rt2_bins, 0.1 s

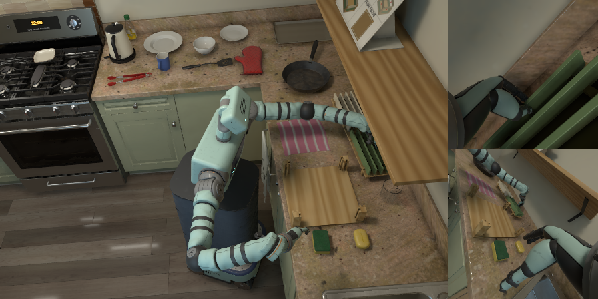R 450 -353 1142, 11 19 -98, 51 83 22, 81, tips 13 -10 103, 18 89 104, 3 90 105. L 715 328 992, 0 0 -100, -90 -44 0, 1, tips 12 -32 104, 17 -45 106, 0 -46 105. Base. Camera 508 -1023 2421, -27 60 -76, 94 34 -7

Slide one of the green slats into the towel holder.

0 128 128 128 128 128 128 0 128 128 128 128 128 128 128 128 128 128 128 128 128 128 128 255 128 128 128 128 128 128 128 128 128 128 128 128
